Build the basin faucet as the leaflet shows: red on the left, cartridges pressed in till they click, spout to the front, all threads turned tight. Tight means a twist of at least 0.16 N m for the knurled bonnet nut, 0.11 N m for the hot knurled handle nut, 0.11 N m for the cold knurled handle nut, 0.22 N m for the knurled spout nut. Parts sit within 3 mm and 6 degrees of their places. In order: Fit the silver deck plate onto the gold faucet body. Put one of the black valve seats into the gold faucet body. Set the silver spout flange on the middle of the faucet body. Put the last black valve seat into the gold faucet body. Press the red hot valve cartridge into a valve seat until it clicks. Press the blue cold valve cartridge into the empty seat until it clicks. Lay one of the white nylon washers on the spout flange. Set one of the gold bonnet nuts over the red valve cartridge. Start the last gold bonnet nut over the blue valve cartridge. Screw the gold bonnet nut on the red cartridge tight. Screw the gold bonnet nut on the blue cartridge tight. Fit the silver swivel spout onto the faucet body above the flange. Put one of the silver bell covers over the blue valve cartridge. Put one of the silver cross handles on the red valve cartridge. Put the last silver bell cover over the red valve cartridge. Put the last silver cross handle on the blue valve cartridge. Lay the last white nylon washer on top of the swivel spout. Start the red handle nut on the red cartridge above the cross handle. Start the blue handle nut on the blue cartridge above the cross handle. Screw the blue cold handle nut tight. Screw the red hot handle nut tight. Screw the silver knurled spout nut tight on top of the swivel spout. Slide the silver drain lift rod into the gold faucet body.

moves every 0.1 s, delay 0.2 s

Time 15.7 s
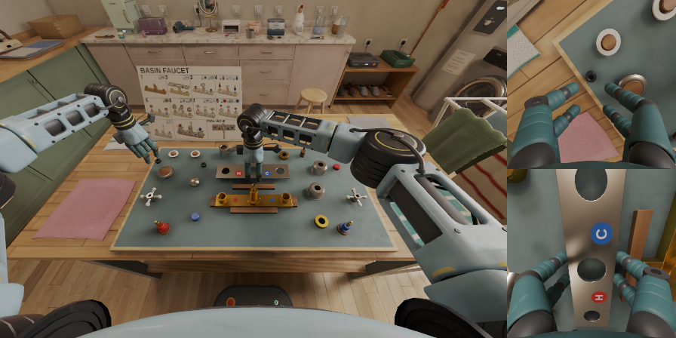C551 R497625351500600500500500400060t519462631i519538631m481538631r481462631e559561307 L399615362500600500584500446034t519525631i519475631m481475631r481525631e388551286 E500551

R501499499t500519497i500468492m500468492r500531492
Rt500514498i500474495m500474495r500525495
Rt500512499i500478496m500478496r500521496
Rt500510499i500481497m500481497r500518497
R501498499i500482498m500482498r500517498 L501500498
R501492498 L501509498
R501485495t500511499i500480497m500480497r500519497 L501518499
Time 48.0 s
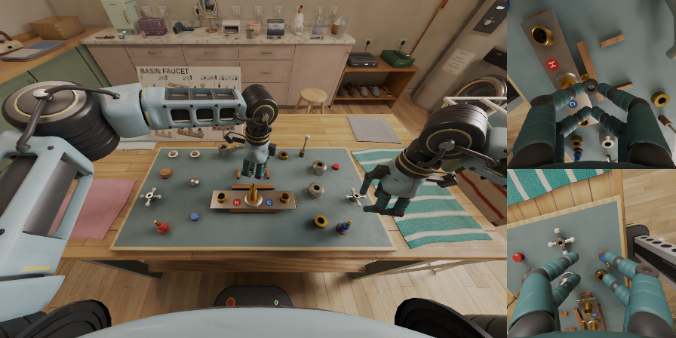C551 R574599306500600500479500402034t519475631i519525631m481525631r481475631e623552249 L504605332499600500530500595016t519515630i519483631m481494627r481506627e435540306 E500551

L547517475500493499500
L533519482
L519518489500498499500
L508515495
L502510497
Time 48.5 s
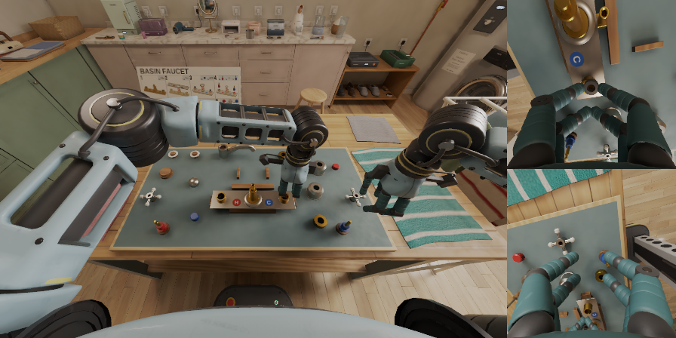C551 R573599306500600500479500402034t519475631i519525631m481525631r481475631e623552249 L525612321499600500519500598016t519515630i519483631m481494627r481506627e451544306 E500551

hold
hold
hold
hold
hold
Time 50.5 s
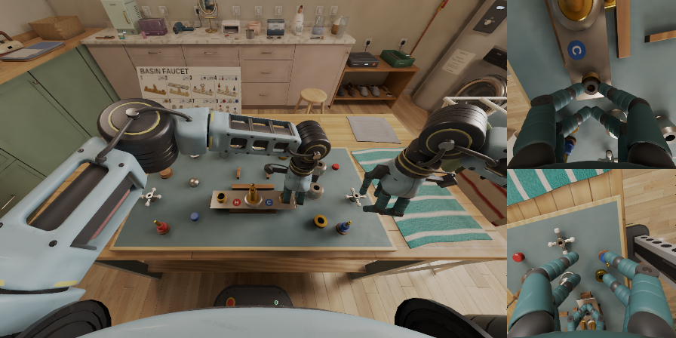C551 R573599306500600500479500402034t519475631i519525631m481525631r481475631e623552249 L526617321500600500519500598016t519515630i519483631m481494627r481506627e452546306 E500551

L499498499
L498498499
L498498499
hold
L499500499
L499501499
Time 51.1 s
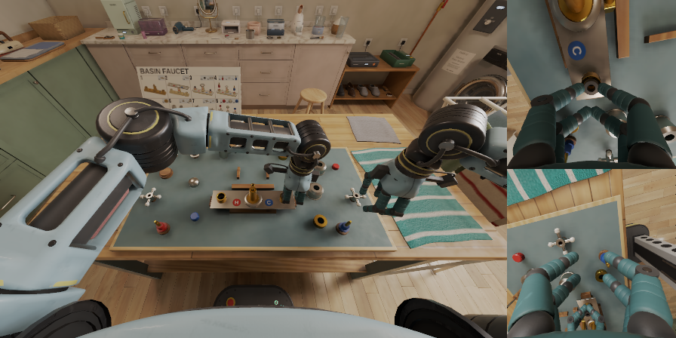C551 R573599306500600500479500402034t519475631i519525631m481525631r481475631e623552249 L526616321500600500519500598016t519515630i519483631m481494627r481506627e452546306 E500551

Lt500490497i500519493
hold
hold
hold
hold
L499499499
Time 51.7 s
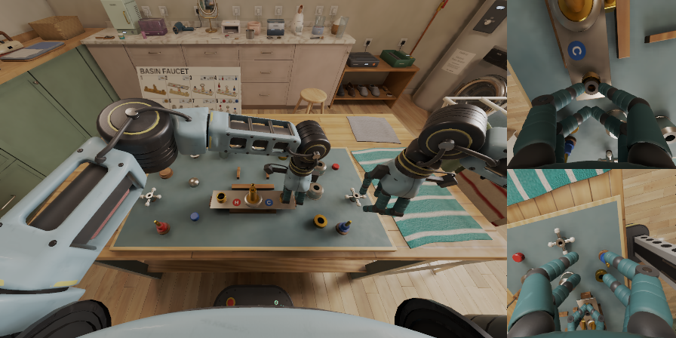C551 R573599306500600500479500402034t519475631i519525631m481525631r481475631e623552249 L526617321500600500519500598016t519516631i519484631m481494627r481506627e452546306 E500551

L500498499
hold
hold
L499500499
L499501499
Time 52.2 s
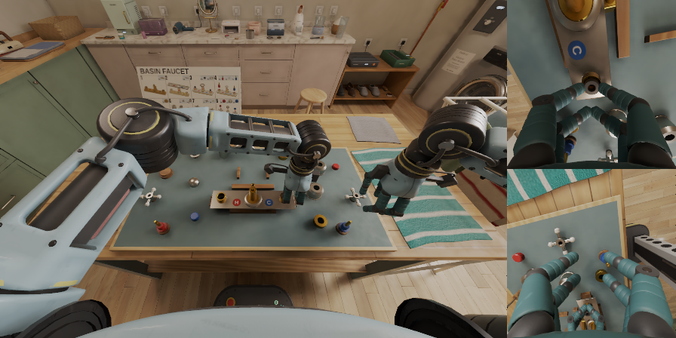C551 R573599306500600500479500402034t519475631i519525631m481525631r481475631e623552249 L526616321500600500519500598016t519516631i519484631m481494627r481506627e452546306 E500551

hold
hold
hold
hold
hold
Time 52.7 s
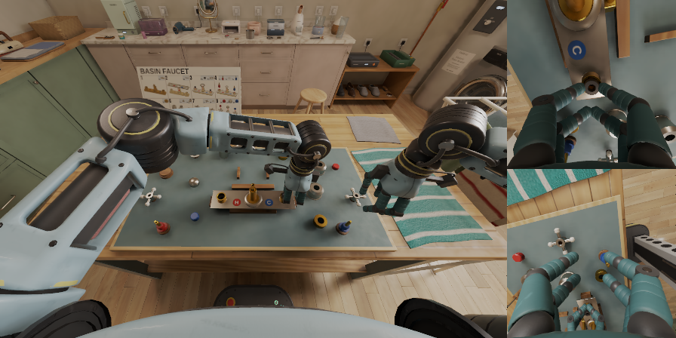C551 R573599306500600500479500402034t519475631i519525631m481525631r481475631e623552249 L526617321500600500519500598016t519516631i519484631m481494627r481506627e453546306 E500551

Lt500494498i500509497m500503499r500497499
Lt500501500i500501500m500499500r500499500
Lt500502500i500498500m500498500r500502500
Lt500504500i500496500m500496500r500504500
Lt500506500i500494499m500492501r500510501
Lt500506500i500494500m500489503r500512503
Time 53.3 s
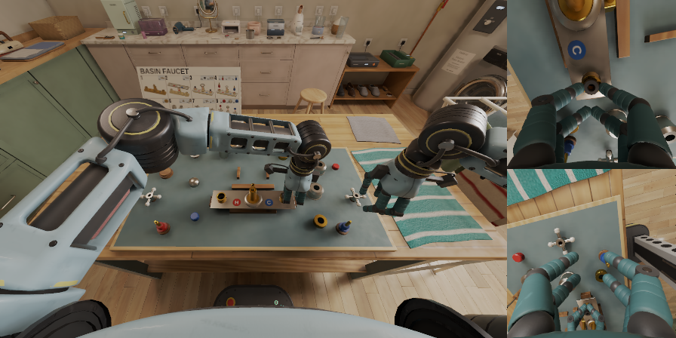C551 R573599306500600500479500402034t519475631i519525631m481525631r481475631e623552249 L526617321500600500519500598019t519518631i519482631m481492627r481507627e453546306 E500551

Lt500503500i500496500m500489503r500511503
Li500499500m500492503r500508503
Lm500494502r500505502
Lr500504501
hold
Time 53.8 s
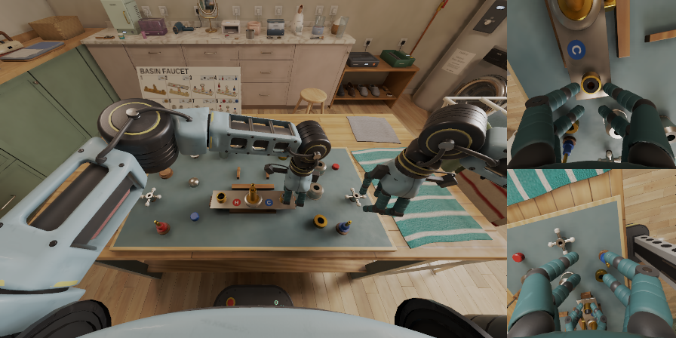C551 R573599306500600500479500402034t519475631i519525631m481525631r481475631e623552249 L526617321500600500519500598030t519523631i519477631m481480630r481520630e452546306 E500551

hold
R491503496500503500500 L495493498
R483508493500506500500 L490486497500499500500
R472514489500512500500 L480478495500497500500
R466518486500517500500 L469473493500495500500t500502500i500498500m500498500r500502500
R468518487500516500500 L458469491500493500500
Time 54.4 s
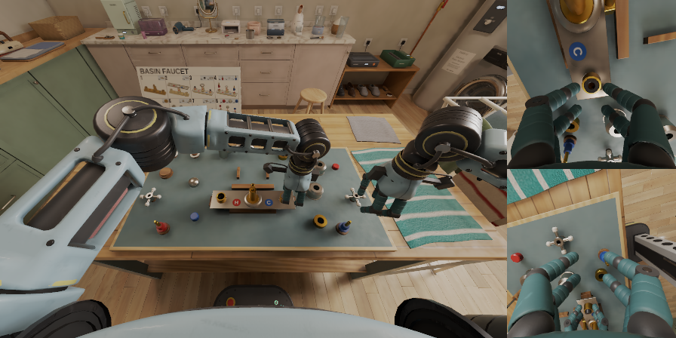C551 R571600306500600500476500403034t519475631i519525631m481525631r481475631e623552250 L525615320500600500518500598030t519523631i519477631m481477631r481523631e451545306 E500551

R474516489500512500500 L449469489500491500500m500498500
R484512493 L443474487500489501500
R492508496 L440480486499487501500
R497504498 L437487485499486501500
L436493485499486501500e440492481
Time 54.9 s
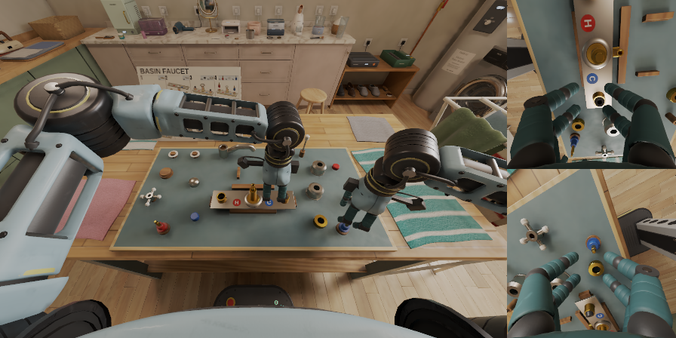C551 R560607301500600500458500409034t519475631i519525631m481525631r481475631e622553257 L508603317501600501508499600034t519525631i519475631m481475631r481525631e432537306 E500551

R499500499 L435497485499485501500e440494476
L435499485499485501500
L434500485498485501500
L434500485499485501500
L435502485499485501500
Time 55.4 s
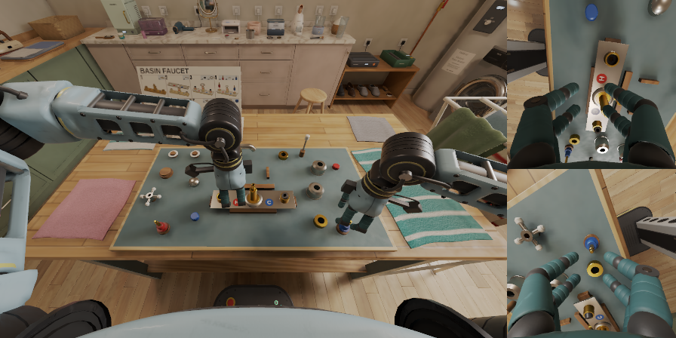C551 R560608301500600500457500410034t519475631i519525631m481525631r481475631e622554257 L478599311501600501484499599034t519525631i519475631m481475631r481525631e401534294 E500551

L435503485499486501500
L436507485499487501500
L438511486499488501500
L444514487499490501500
L451515488499492501500
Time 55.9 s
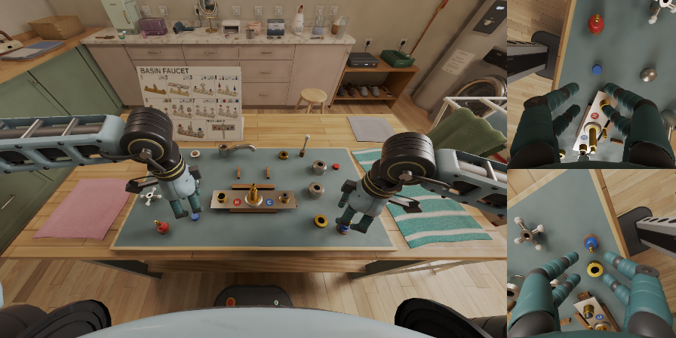C551 R560608301500600500457500410034t519475631i519525631m481525631r481475631e622554257 L454600306501600501466500594034t519525631i519475631m481475631r481525631e382539277 E500551

L464514490
L476512493499497502500
L487510496
L494507498
L498504499
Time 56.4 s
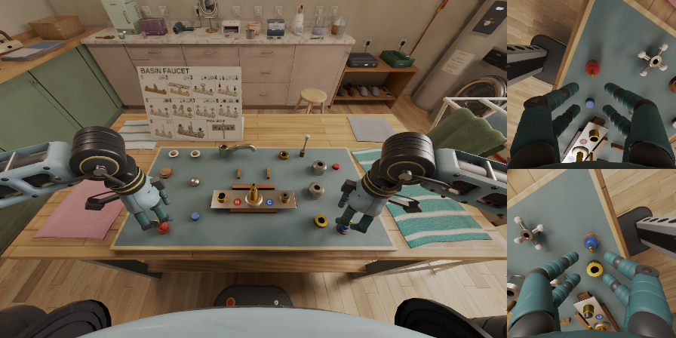C551 R560608301500600500457500410034t519475631i519525631m481525631r481475631e622554258 L434607302501600500456500590034t519525631i519475631m481475631r481525631e372549257 E500551

hold
hold
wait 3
R501500499 L501500499
hold
hold
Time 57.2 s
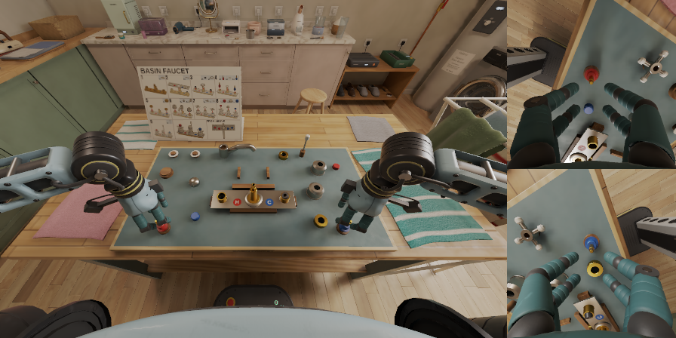C551 R560608301500600500457500410034t519475631i519525631m481525631r481475631e622554257 L433608301500600500455500590034t519525631i519475631m481475631r481525631e371549257 E500551

hold
R496496502t500501500i500499500r500501500 L500506499
R490493506t500505499i500493499m500494499r500507499 L500514499
R479495514t500501500i500499500m500499500r500501500e490498532 L500524499
R468499522t500506498i500492498m500491498r500509498e482497546 L500529499
R458502529t500499500i500501500m500501500r500498500e474498555 L500528499
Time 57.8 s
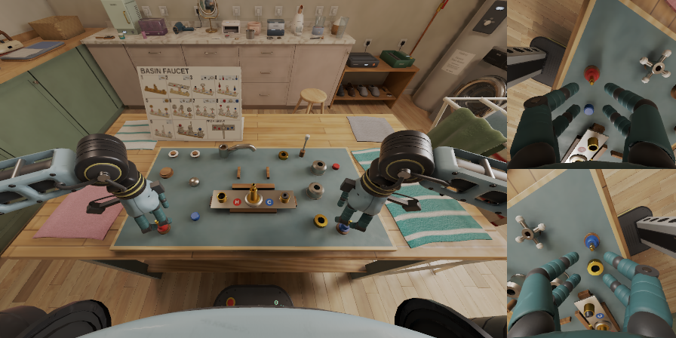C551 R558607303500600500457500410029t519477631i519522631m481523631r481478631e621554262 L433611301500600499455500589034t519525631i519475631m481475631r481525631e371550258 E500551

R452503533e467502558 L500522499t500494500i500506500m500506500r500494500
R448504535e459504558 L500515498t500488500i500512500m500512500r500488500
R447504535m500502501e456503553 L500509498t500488500i500512500m500512500
R448504533 Lt500498499i500503499m500503499r500497499
R453504531 L500501499t500494498i500509497m500510497r500491497
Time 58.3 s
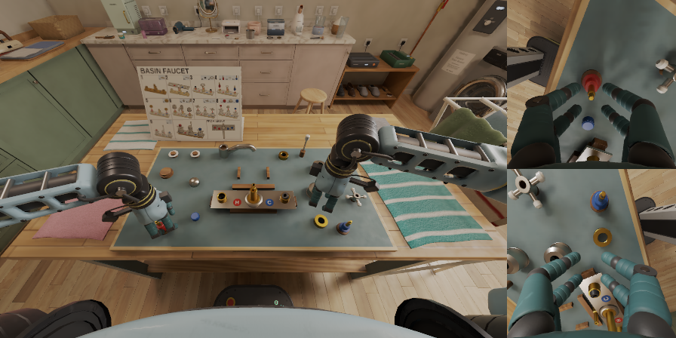C551 R539608316501600499457499410029t519477631i519522630m481522630r481478631e606554286 L434621301499600499456500590020t519518631i519481631m481482631r481519631e372551259 E500551

R462507525 Lt500489495i500517492m500516492r500484493
R473509518 Lt500485494i500522490m500521490r500479490
R484510510 Lr500485492
R493509504 Lt500486494i500522490m500512494r500488494
R499507500
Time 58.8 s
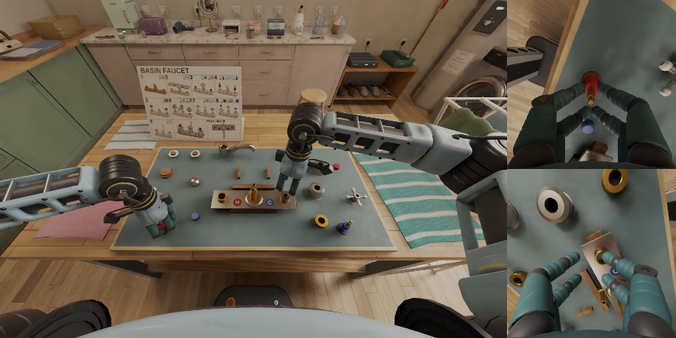C551 R522611327501600499457499410029t519477631i519522631m481523631r481477631e592555298 L434622301500600500455500590013t519514630i519485630m481495627r481506627e372551259 E500551

R501505499
R502504498
R503504498
R503503498
R503503498
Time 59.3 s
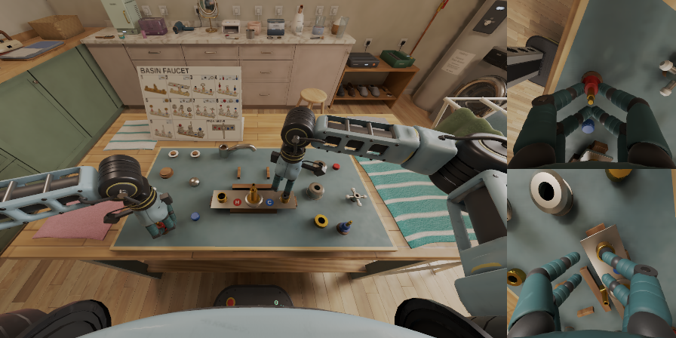C551 R521613328500600500457500410029t519477631i519522631m481523631r481477631e591556298 L434622301500600500455500590013t519514630i519485630m481495627r481506627e372551259 E500551

R502503498
R502503498
hold
R501500499
R499496497
